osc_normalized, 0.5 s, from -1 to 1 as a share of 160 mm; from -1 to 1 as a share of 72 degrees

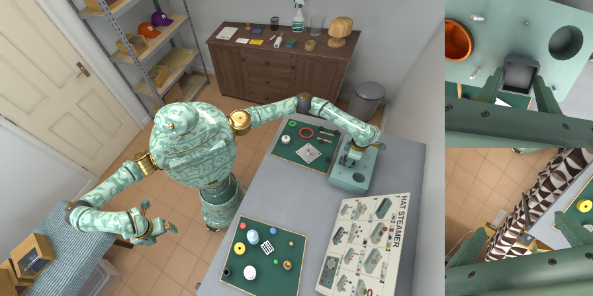R 408 -244 282, 0 0 -100, 0 100 0, 110. L 370 661 106, 0 0 -100, 63 -78 0, 49. Base. Camera 698 72 1072, -58 4 -81, 34 92 -19

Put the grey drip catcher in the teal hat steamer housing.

[0.000, 0.000, 0.000, 0.000, 0.000, 0.000, -1.00, -0.051, -0.026, 0.000, 0.000, 0.000, 0.000, 0.19, 0.000, 0.000, 0.000]
